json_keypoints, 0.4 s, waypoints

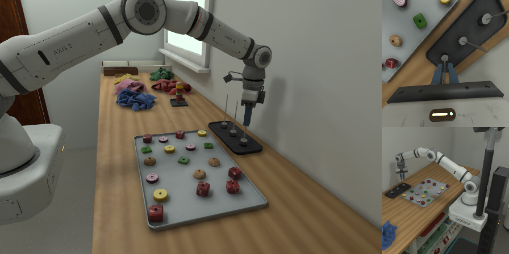R 776 49 104, 0 0 -100, 64 77 0, 13. Base. Camera 334 -575 412, 31 85 -42, 94 -33 4
{"arm": {"points": [775.2, 49.1, 223.6, 765.1, 35.9, 103.6, 786.6, 61.5, 103.6]}, "base": [0.0, 0.0, 0.000]}

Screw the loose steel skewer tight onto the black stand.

{"arm": {"points": [775.2, 49.4, 223.1, 778.5, 32.4, 103.2, 773.3, 65.3, 103.1]}}
